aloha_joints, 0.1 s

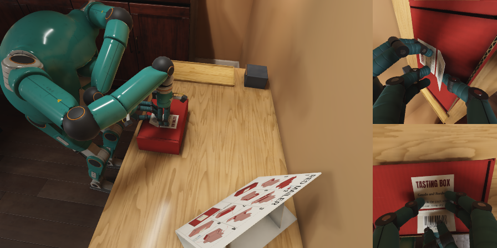R joints 102 55 -62 98 -91 97 -28, 523 -131 876, 0 -1 -100, 5 -100 1, 36, tips 0 -27 145, 12 26 146, -12 26 147. L joints 143 -4 -106 76 -96 96 -59, 469 -135 887, 66 43 -61, -66 -5 -75, 18, tips 0 20 146, 12 -16 147, -12 -16 146. Torso joints 387. Base. Camera 704 -713 1499, -11 67 -73, 98 19 3
[2.504, -0.078, -1.848, 1.325, -1.674, 1.669, -1.031, 0.15, 0.000, 0.020, 0.146, 0.012, -0.016, 0.147, -0.012, -0.016, 0.146, 1.780, 0.965, -1.089, 1.716, -1.595, 1.688, -0.482, 0.29, 0.000, -0.027, 0.145, 0.012, 0.026, 0.146, -0.012, 0.026, 0.147, 0.387, 0.000, 0.000, 0.000]

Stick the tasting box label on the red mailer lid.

[2.508, -0.080, -1.843, 1.337, -1.669, 1.676, -1.020, 0.13, 0.000, 0.018, 0.146, 0.012, -0.016, 0.147, -0.012, -0.015, 0.147, 1.769, 0.960, -1.095, 1.707, -1.595, 1.679, -0.490, 0.30, 0.000, -0.029, 0.146, 0.012, 0.026, 0.148, -0.012, 0.026, 0.146, 0.386, 0.000, 0.000, 0.000]
